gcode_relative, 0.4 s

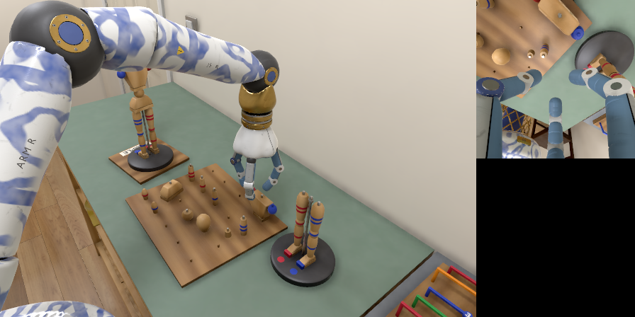R 566 162 160, -5 -4 -100, 17 -99 4, 39, tips 0 -28 146, 23 14 147, -24 14 146. Base. Camera 204 -283 624, 48 67 -56, 81 -59 -1

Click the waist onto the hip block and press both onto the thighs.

G91 G1 X-43.0 Y67.1 Z-42.2 A-0.2 B0.3 C7.6 S38.5
